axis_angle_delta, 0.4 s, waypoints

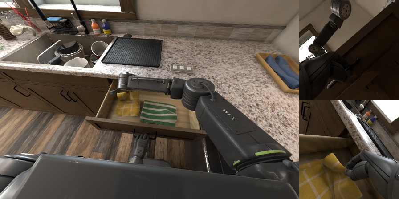R 524 191 848, 4 -5 -100, 90 43 1, 0, tips 16 38 103, 19 49 106, 5 49 106, -11 42 103, -23 44 92. L 268 35 783, 71 -14 -69, -68 13 -72, 0, tips 13 -40 101, 16 -46 105, 4 -41 103, -10 -41 103, -24 -47 92. Base. Head 6 54. Camera 127 10 1342, 58 6 -81, 10 -100 0

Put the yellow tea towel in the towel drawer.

right position: 0.5 -0.1 -1.1; rotation: 0.39 -0.60 -0.70 2.3; thumb: 0.2 2.9 -1.8; index: -0.3 -2.1 -1.0; middle: -0.1 -1.1 -0.5; ring: 0.0 0.0 0.0; little: 0.0 0.0 0.0
left position: -0.7 -0.2 0.2; rotation: 0.22 0.24 -0.95 0.1; thumb: 0.6 -2.5 -1.6; index: 0.1 1.9 -0.9; middle: 0.0 0.4 -0.2; ring: 0.0 0.0 0.0; little: 0.2 0.2 -0.1
base: 0.0 0.0 0.0
